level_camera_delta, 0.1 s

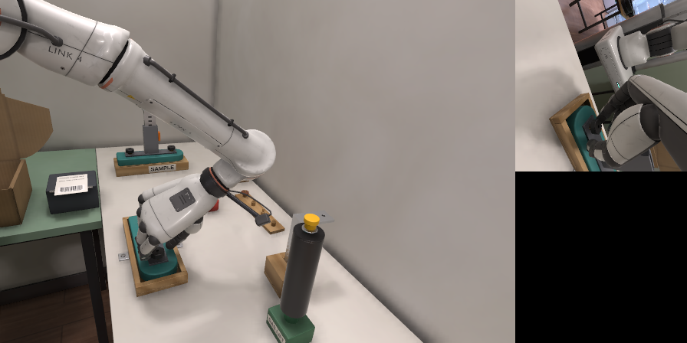R -172 434 519, -37 85 36, -71 -1 -70, 13, tips 21 36 177, 22 94 180, 9 47 117, -14 60 80, -30 59 73. Base. Camera 494, 4 40 91, 99 -10 0

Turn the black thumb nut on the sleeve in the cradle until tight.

R479500488500500499501t499497500i500498500m500500500r499501499l500500500 B500500500
